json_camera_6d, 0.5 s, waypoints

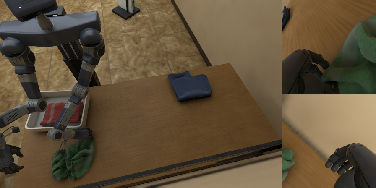R -639 359 795, 4 56 83, 36 76 -53, 45, tips 15 17 124, 21 77 125, 4 77 125, -12 77 122, -27 80 109. L -381 303 1061, -1 32 95, -99 11 -4, 7, tips 17 -43 124, 21 -79 125, 3 -52 128, -13 -58 122, -28 -59 109. Base. Camera 1079, -1 -50 -86
{"right": {"position": [-0.639, 0.359, 0.795], "rotation": [0.930, -0.324, 0.173, 0.365, 0.763, -0.534], "gripper": 0.045, "thumb": [0.015, 0.017, 0.124], "index": [0.021, 0.077, 0.125], "middle": [0.004, 0.077, 0.125], "ring": [-0.012, 0.077, 0.122], "little": [-0.027, 0.080, 0.109]}, "left": {"position": [-0.381, 0.303, 1.061], "rotation": [0.116, 0.941, -0.317, -0.993, 0.107, -0.044], "gripper": 0.007, "thumb": [0.017, -0.043, 0.124], "index": [0.021, -0.079, 0.125], "middle": [0.003, -0.052, 0.128], "ring": [-0.013, -0.058, 0.122], "little": [-0.028, -0.059, 0.109]}, "base": [0.000, 0.000, 0.000]}

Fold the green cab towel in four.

{"right": {"position": [-0.639, 0.359, 0.795], "rotation": [0.930, -0.323, 0.175, 0.365, 0.760, -0.537], "gripper": 0.046, "thumb": [0.015, 0.016, 0.124], "index": [0.021, 0.077, 0.125], "middle": [0.004, 0.077, 0.125], "ring": [-0.012, 0.077, 0.122], "little": [-0.027, 0.080, 0.109]}, "left": {"position": [-0.380, 0.303, 1.061], "rotation": [0.114, 0.942, -0.315, -0.993, 0.105, -0.046], "gripper": 0.000, "thumb": [0.018, -0.065, 0.114], "index": [0.021, -0.069, 0.123], "middle": [0.004, -0.040, 0.122], "ring": [-0.013, -0.057, 0.122], "little": [-0.028, -0.060, 0.109]}, "base": [0.000, 0.000, 0.000]}
